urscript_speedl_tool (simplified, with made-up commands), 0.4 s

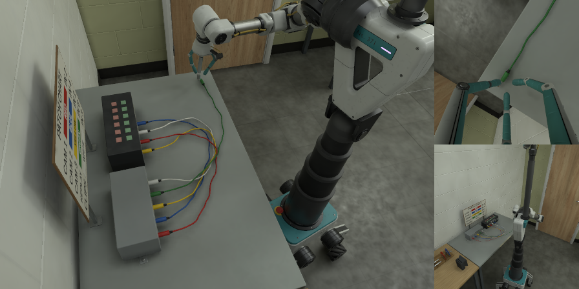R -37 864 1109, -8 98 20, -92 1 -39, 30, tips 0 -22 200, 19 11 199, -18 11 200. Base. Camera 920, 3 77 64, 100 -4 0

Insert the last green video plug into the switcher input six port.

speedl(in_tool([0.014, -0.007, 0.050, -0.01, 0.35, 0.02]), a=5)
rq_move(211)
set_thumb([0.000, 0.000, 0.000])
set_index([0.000, 0.000, 0.000])
set_middle([0.000, 0.000, 0.000])
set_base([0.000, 0.000, 0.000])
